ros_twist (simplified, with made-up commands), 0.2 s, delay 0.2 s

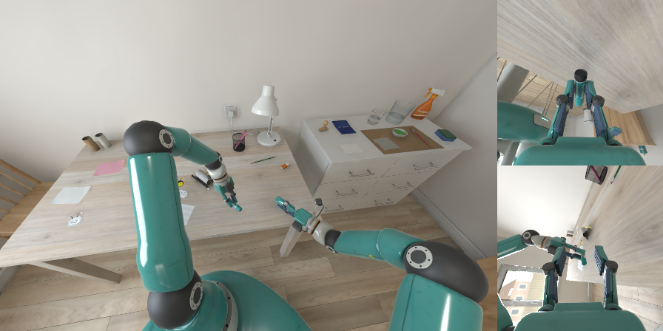R 487 157 137, 14 98 -12, 29 -15 -95, 50. L 393 347 80, -2 -34 -94, 100 -10 1, 18. Camera 124 48 751, 54 41 -73, 60 -80 0

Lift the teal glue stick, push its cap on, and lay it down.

right_twist: {linear: {x: 0.000, y: 0.000, z: 0.000}, angular: {x: 0.00, y: 0.00, z: 0.00}}
right_gripper: {position: 0.050}
left_twist: {linear: {x: -0.040, y: 0.027, z: -0.099}, angular: {x: 0.11, y: -0.02, z: -0.26}}
left_gripper: {position: 0.000}
